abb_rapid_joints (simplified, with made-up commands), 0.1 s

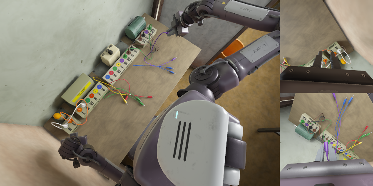R joints 49 124 -68 120 -43 17 52, 338 -499 1172, 38 12 -92, -69 70 -19, 12. L joints -17 1 2 129 9 -100 -54, 386 248 1050, 21 0 -98, 68 71 15, 24. Torso joints 927. Base. Camera 173 60 1939, 11 -23 -97, -80 -59 5
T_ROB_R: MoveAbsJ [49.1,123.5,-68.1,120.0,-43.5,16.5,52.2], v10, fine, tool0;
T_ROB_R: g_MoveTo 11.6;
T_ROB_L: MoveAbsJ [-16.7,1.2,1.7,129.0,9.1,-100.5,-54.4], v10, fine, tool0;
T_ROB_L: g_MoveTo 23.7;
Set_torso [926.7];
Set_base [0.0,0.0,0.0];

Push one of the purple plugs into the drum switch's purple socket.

T_ROB_R: MoveAbsJ [53.6,128.7,-64.8,120.6,-44.7,29.4,54.5], v400, fine, tool0;
T_ROB_R: g_MoveTo 0.3;
Set_base [0.0,-0.2,0.0];
